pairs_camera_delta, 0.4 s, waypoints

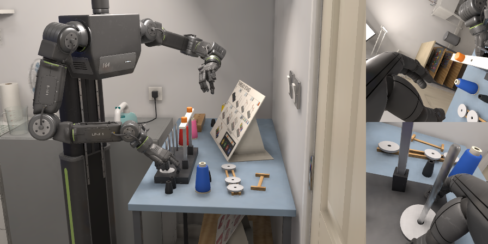R -56 170 1538, 23 79 57, 89 8 -46, 70, tips 12 -2 105, 20 80 105, 6 83 105, -8 34 52, -18 33 47. L 99 -122 1607, 16 96 -21, 53 9 85, 40, tips 13 -13 105, 20 -65 105, 5 -66 105, -8 -33 56, -18 -33 50. Base. Camera 1449, -3 -97 -25

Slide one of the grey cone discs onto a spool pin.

R: position x=-10 y=-10 z=-23 rotation rx=-0.2 ry=+0.0 rz=-0.1 grip=+1 thumb thumb_x=+0 thumb_y=+1 thumb_z=+0 index index_x=+0 index_y=+0 index_z=+0 middle middle_x=-2 middle_y=+3 middle_z=+1 ring ring_x=+0 ring_y=+0 ring_z=+2 little little_x=+1 little_y=+0 little_z=+2 | L: position x=+1 y=+0 z=+0 grip=+1 thumb thumb_x=+0 thumb_y=+0 thumb_z=+0 middle middle_x=+0 middle_y=+0 middle_z=+0 ring ring_x=+0 ring_y=+0 ring_z=+0 little little_x=+0 little_y=+0 little_z=+0 | base forward=+0 left=+0 turn_left=+0.0
